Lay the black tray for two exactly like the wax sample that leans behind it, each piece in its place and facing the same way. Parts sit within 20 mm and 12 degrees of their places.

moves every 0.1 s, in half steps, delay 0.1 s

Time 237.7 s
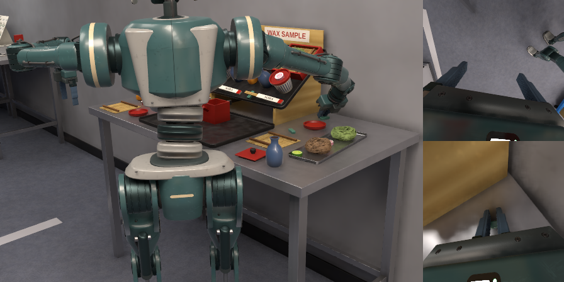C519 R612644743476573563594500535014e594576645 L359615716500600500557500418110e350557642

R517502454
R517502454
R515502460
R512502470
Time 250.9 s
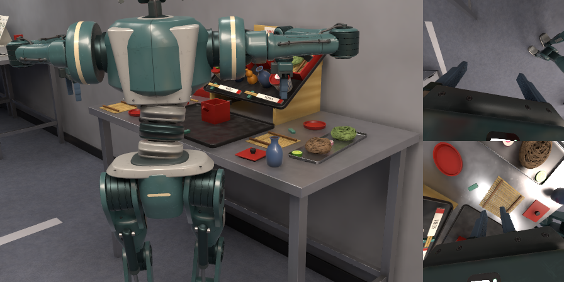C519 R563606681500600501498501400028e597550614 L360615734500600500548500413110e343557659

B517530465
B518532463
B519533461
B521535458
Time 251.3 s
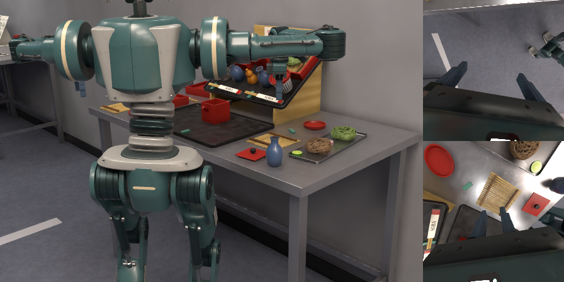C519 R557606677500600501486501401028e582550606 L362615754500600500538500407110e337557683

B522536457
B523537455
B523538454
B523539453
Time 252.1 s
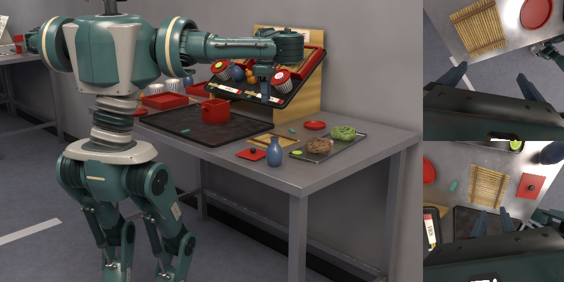C519 R545606672500600501462501408028e554550597 L376615795500600500513500401110e333557729

B524540452
B524539453
B523539454
B522538455
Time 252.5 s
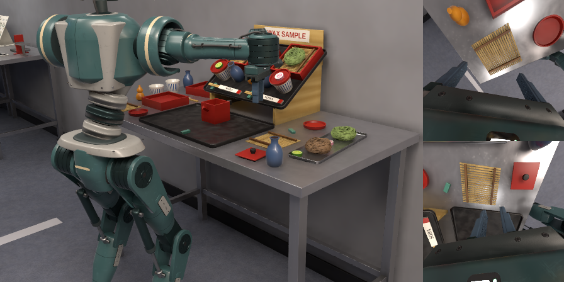C519 R538606670500600501448501415028e532550594 L389615818500600500498500400110e338557763

B522537456
B521535458
B520533460
B518532462
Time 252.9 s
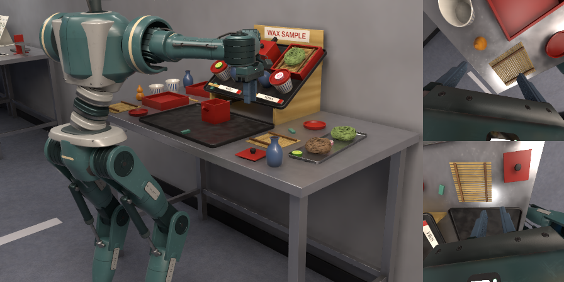C519 R532606669500600501439501421028e520550595 L400615832500600500487500401110e342556781

B517530465
B516528467
B515525470
B513523472
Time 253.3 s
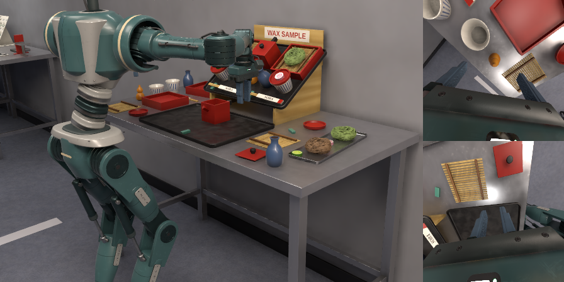C519 R527606669500600501431501427028e507550596 L412615845500600500477500403110e349557800

B512521476
B510518479
B509515482
B507512485
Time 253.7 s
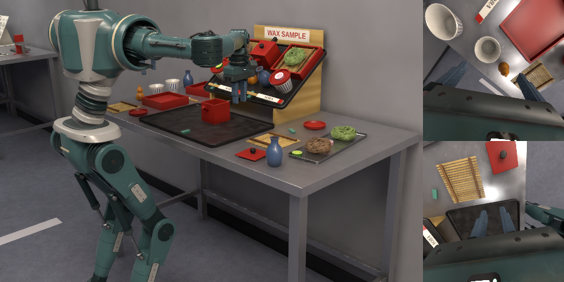C519 R523606669500600501426501433028e496550598 L422615853500600500470500405110e357557815

B505510489
B503506493
B502503496
hold
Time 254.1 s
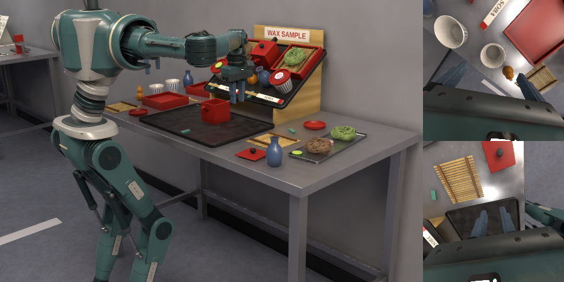C519 R521606670500600501425501434028e494550599 L425615855500600500468500405110e359557819

hold
hold
hold
hold
R514512506500504500508 L502512500500500500486
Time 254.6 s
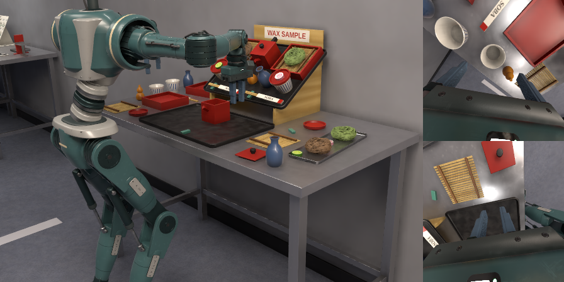C519 R522606669500600501424501434028e493550599 L425615855500600500468500405110e359557819

R530524514500508500500 L504526502
R552534527500514500500 L510544502500500502500
R571536541500520500500 L514552504500502504500
R587540551500524500500 L510548504
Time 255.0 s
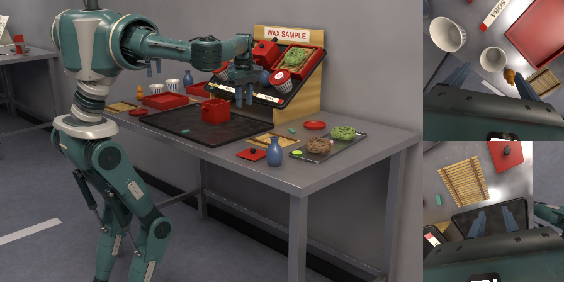C519 R529611673500600501420501440036e497554603 L426622856500600500467500405096e361558819

R599540558500526498500 L506534502
R603542560500528498500 L502518500
R603544560500528498500
R603548556500528498500
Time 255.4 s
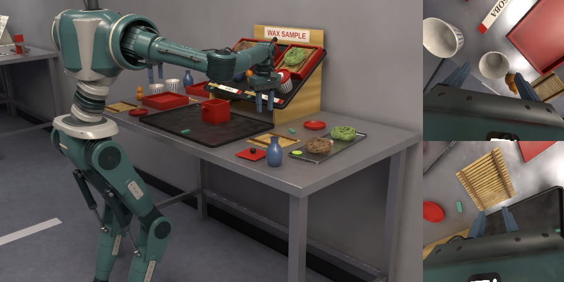C519 R552621687499600501409500459036e509567625 L428628856498600500467500406096e364561819

R599550554500526498500
R587550549500522498500
R573550541500518496500
R550546525500514496500
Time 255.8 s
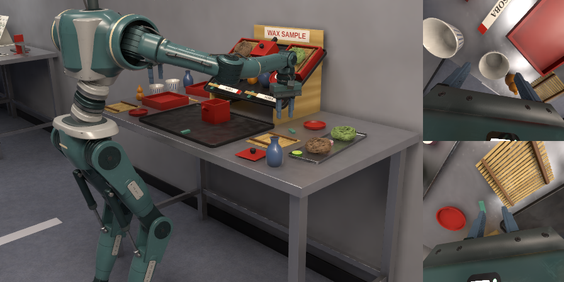C519 R570632697499600501403499474036e514573647 L428628856499600500467500406096e364561819

R532538515500510496500
R516522506
R506508502
hold
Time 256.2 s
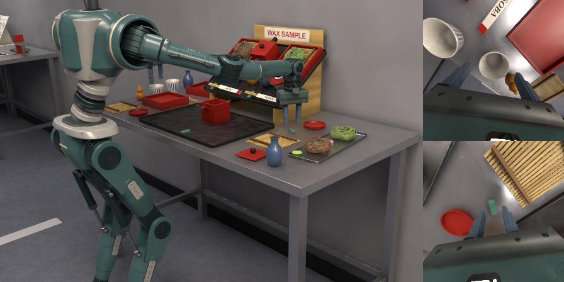C519 R574638699500600501402500479036e514574654 L428628856499600500467500406096e364561819

hold
R502510502
R502522504500498502500
R502530504
R502530502
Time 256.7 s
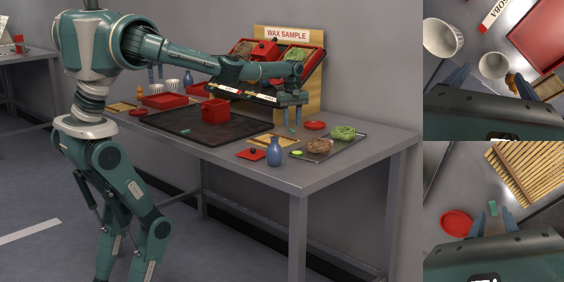C519 R574640699499600501402500478036e514575655 L428628856499600500467500406096e364561819

R500528500
R500522500500500500475
R500512500
hold
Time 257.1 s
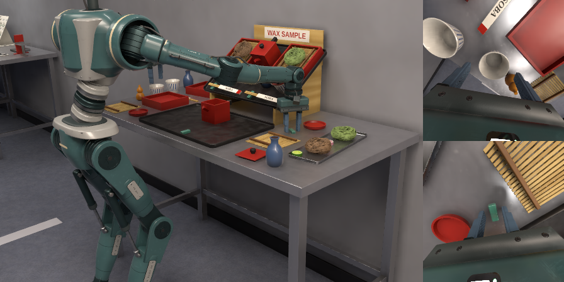C519 R574646699499600501402499478029e513577658 L428628856499600500467500406096e364561819

hold
hold
hold
R500500500500500500495
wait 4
R500482500
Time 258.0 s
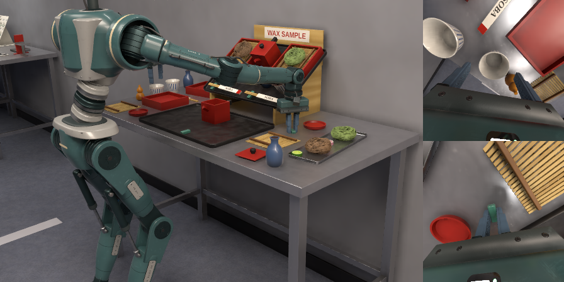C519 R574646699499600501402499478015e513577658 L428628856499600500467500406096e364561819

R498462500500498500500
R486454496500488500500
R468458491500476500500
R440466487500458500500
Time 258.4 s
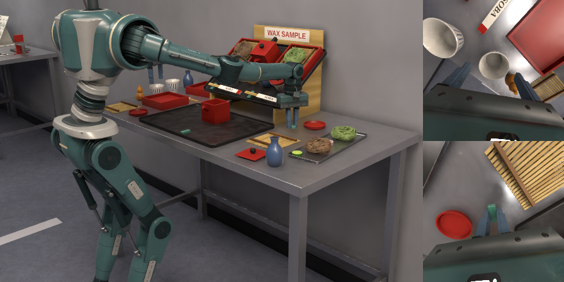C519 R572639699500600501404500472015e513575651 L428628856499600500467500406096e364561819

R412474489500442500500
R388484496500432502500
R372490506500428502500
R368496516500430502500e489488450
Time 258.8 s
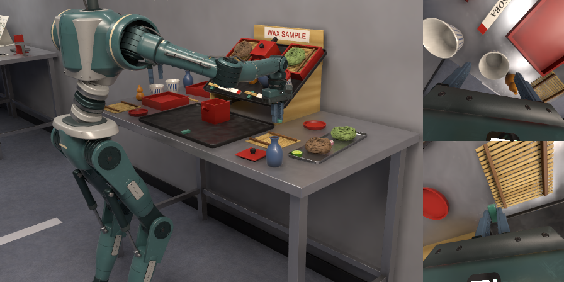C519 R557634697501600501420501441015e512574637 L428628856499600500467500406096e364561819

R368498526500434502500
R371498532500440502500
R373498538500444502500
R375498544500446502500
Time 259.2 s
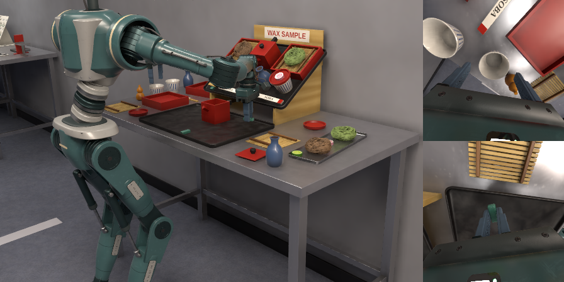C519 R530633702501600501456501410015e510573629 L428628856499600500467500406096e364562819

R375500548500448502500
R377502550500452502500
R379502552500456502500
R379502554500458500500
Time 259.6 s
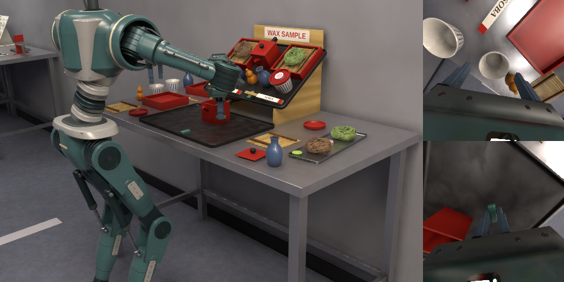C519 R501633713500600501495501400015e510579640 L428628856499600500467500406096e364562819

R381502556500458500500
R383504558500458500500e494530600
R383506558500460500500
R383506560500462500500
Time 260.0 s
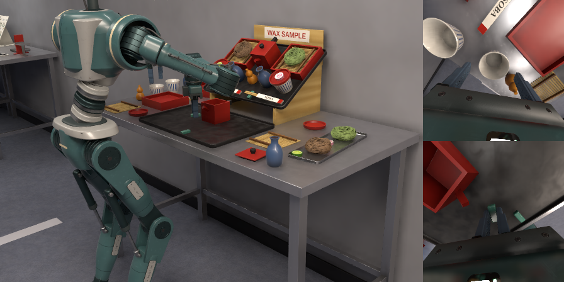C519 R476634724500600500526500403015e509586660 L428628856499600500467500406096e364561819

R383506560500464502500
R387506562500466502500
R389508562502466502500
R399508558502470500500
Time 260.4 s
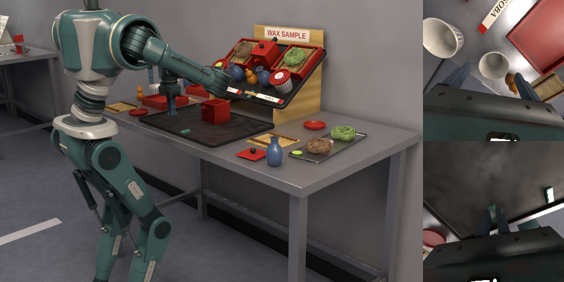C519 R455635735500600500547500412015e502591678 L428628856499600500467500406096e364562819

R413508551502474500500
R435508539500482500500
R456508527500488500500
R478506512
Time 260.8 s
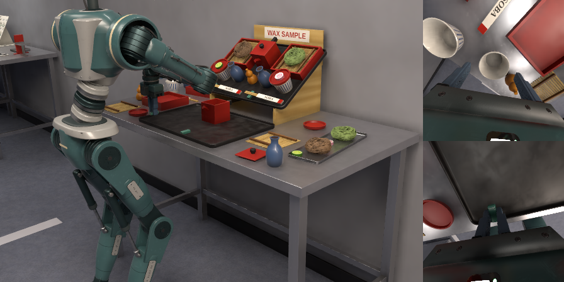C519 R436637746500600500563500422015e491593696 L428628856499600500467500406096e364561819

hold
hold
R500498500
hold
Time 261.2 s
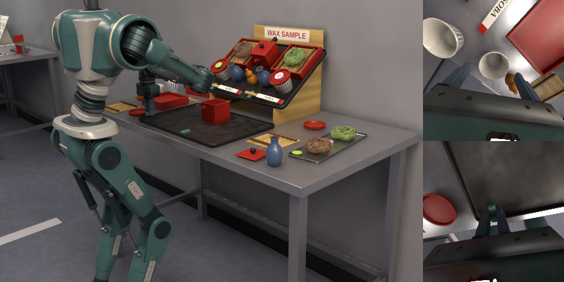C519 R433637748500600500564500423015e489593698 L428628856499600500467500406096e364562819

hold
R500510500500498500500 L500514500
R500520498 L500530498500500502500
R500526498 L498544498
R502526500502500502500 L498546500
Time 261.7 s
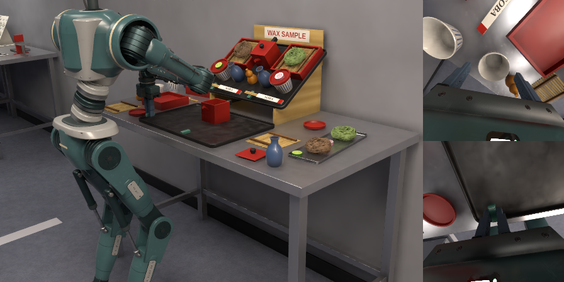C519 R433639748500600500565500424015e489593698 L428631856498600500467499406096e365563818

R502524500 L498540502
R500520500500500500513 L500526500500500500473
L502512500
L500504500
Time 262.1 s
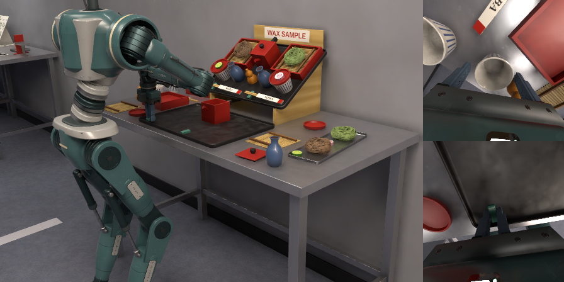C519 R433644748499600500565501424022e488595696 L427639856498600500467499406091e366566818

hold
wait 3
L500500500500500500492
hold
hold
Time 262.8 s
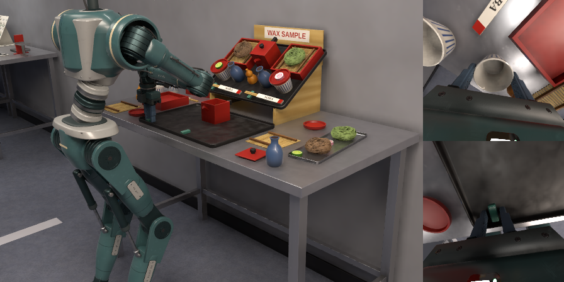C519 R433644748500600501565501424028e488595696 L427639856498600500467499406075e366566818

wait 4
R500502498
hold
hold
hold
R500480500 L500472500
R502462498 L500444496e490470506
R516462490500504500500 L504426482
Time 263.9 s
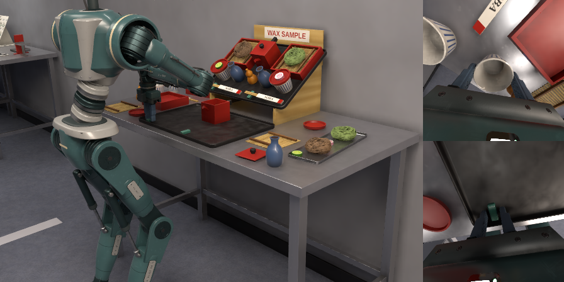C519 R433642748499600501565501424028e489595696 L427636856498600500467499406075e366566818

R534478477500508500486 L507430460
R557488463500512500500 L517448424
R579490451500516500500 L522466392
R599492438500520500500 L526482372
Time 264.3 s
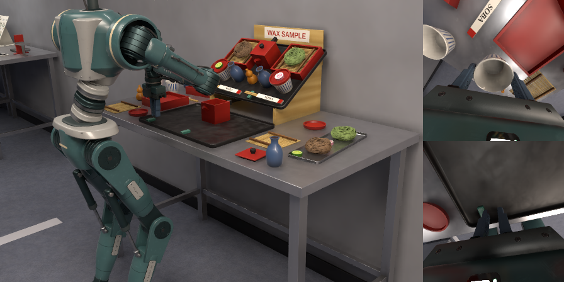C519 R444637740500600501559501419014e497592687 L431623841498600501467500406075e360560819

R611492430500522500500 L526490368
R615492424500522500500 L526498368e514504500
R613494422500524500500 L526500368e526500502
R613494420498524500500 L526502368
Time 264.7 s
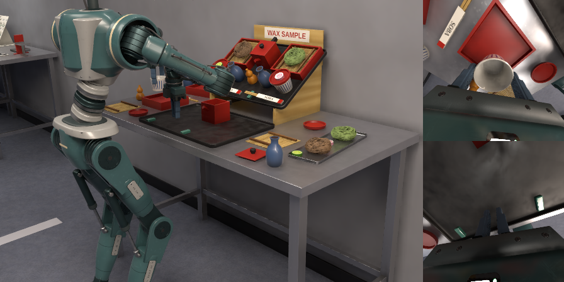C519 R465635727500600502547502412014e507588668 L436621818499600501467501406075e361560819

R611496420498524500500 L528502370
R613494420498524500500 L528502370
R611496416498524500500 L526506370
R611496416500524500500e486440390 L526514372
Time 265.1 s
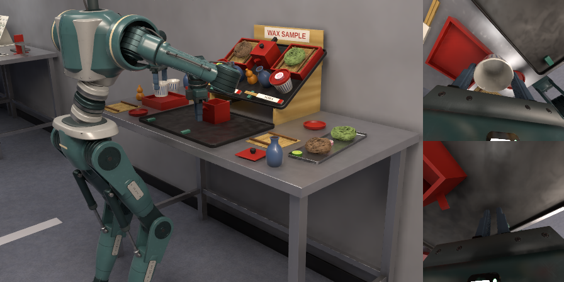C519 R491634708500600501528501404014e510577635 L442621787499600501467500406075e374563818

R609498414500524498500 L524522376
R609500412500522498500 L522528388
R607500410500522500500 L518530404
R605500410500524500500 L515530430
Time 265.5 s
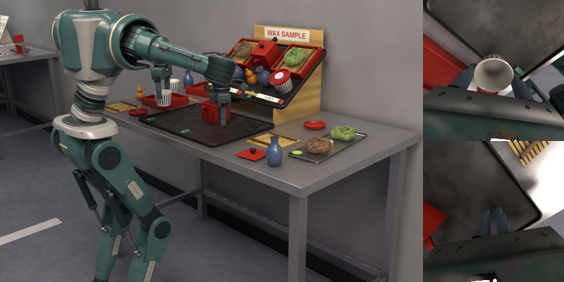C519 R511634692500600501514501401014e506568619 L447626765499600501467500406075e387567814

R603502410498524500500 L509526454
R603502408498524498500 L504516478
R602504406500524498500 L502506494500500500500
R600504406500524500500
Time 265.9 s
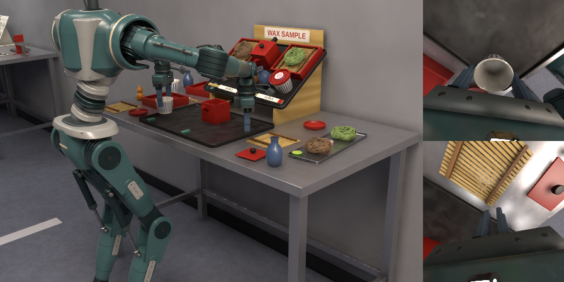C519 R536634670500600501495501400014e500559607 L448630757500600500467500406075e395572810

R598504404500524500500
R598506404500524500500
R596506404500522498500
R587506413500520498500
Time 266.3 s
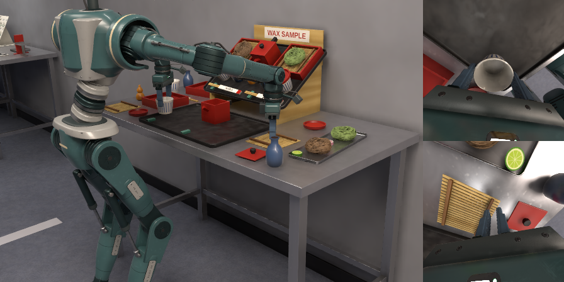C519 R554635653500600502480501402014e499558605 L448631757499600500467500406075e395572810

R573506425498518498500
R555508443498514500500
R539506461500510500500
R520504480
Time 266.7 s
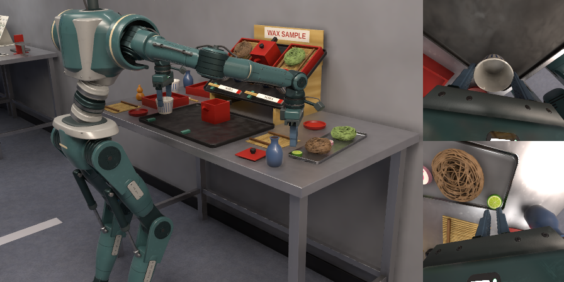C519 R567637638500600501468501405014e501561608 L448631757499600500467500406075e395572810

R506502494
R500502500498500498500
hold
hold
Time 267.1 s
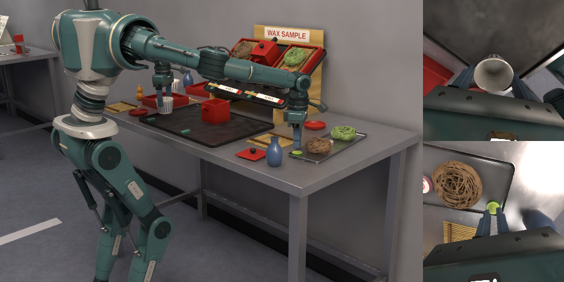C519 R569637637500600501467501406014e501562610 L448631757499600500467500406075e395572810

L502518498
L504536498
L502536498
L500522500500500500513
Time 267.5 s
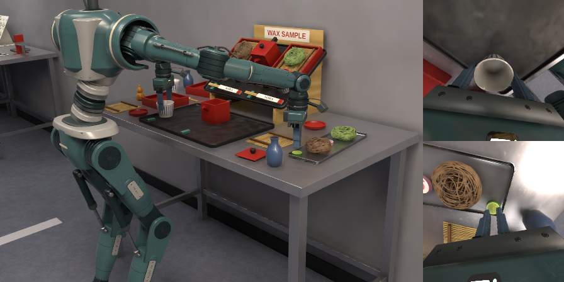C519 R569637636501600501467501406014e501562609 L449635756499600500467500406075e396574809

L500510500
hold
hold
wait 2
L500470500e504478506
